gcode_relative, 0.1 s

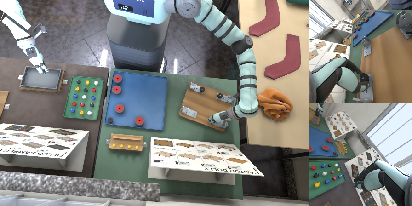R 470 -298 219, 14 10 -98, 81 57 17, 0, tips 12 34 104, 18 42 105, 4 41 105. L 452 501 36, 0 0 -100, -48 88 0, 10, tips 14 -24 104, 13 -57 105, 6 -37 57. Base. Camera 794 206 1065, -33 -2 -94, -22 97 6

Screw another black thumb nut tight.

T2 G91 G1 X0.0 Y-0.5 Z-0.2 A-0.1 B-0.1 C-12.0 S0.0
T2 M100 (thumb) -0.1 2.6 1.0
T2 M100 (index) 0.0 -2.3 1.1
